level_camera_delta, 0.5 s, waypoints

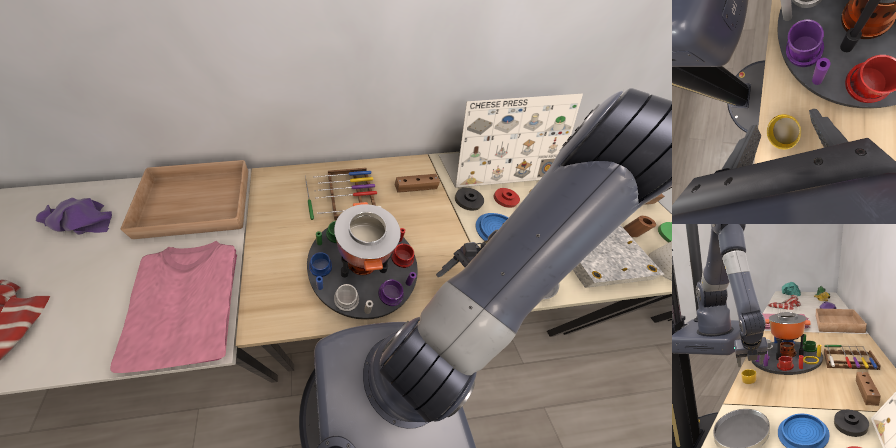R 309 686 285, -46 86 -22, -44 -1 90, 73. Base. Head -7 54. Camera 765, 0 81 58, 100 0 0

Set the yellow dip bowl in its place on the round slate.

R516514501500493498500 B500500500
